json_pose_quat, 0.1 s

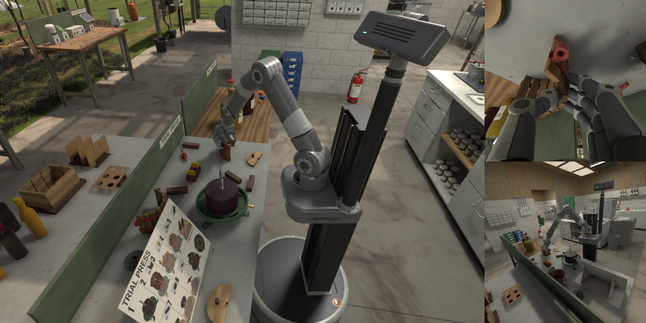R 455 -502 880, 22 -37 -91, 86 51 0, 2, tips 0 -14 175, 30 9 177, 0 11 178, -30 7 177. Base. Camera 370 878 1790, -2 -79 -61, -100 2 1
{"arm": {"position": [0.455, -0.502, 0.880], "rotation": [0.189, 0.483, 0.848, -0.108], "gripper": 0.002, "thumb": [0.000, -0.014, 0.175], "index": [0.030, 0.009, 0.177], "middle": [0.000, 0.011, 0.178], "ring": [-0.030, 0.007, 0.177]}, "base": [0.000, 0.000, 0.000]}

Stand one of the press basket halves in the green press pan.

{"arm": {"position": [0.456, -0.501, 0.895], "gripper": 0.000, "thumb": [0.000, 0.009, 0.162], "index": [0.030, -0.003, 0.173], "middle": [0.000, -0.004, 0.172], "ring": [-0.030, -0.003, 0.172]}}
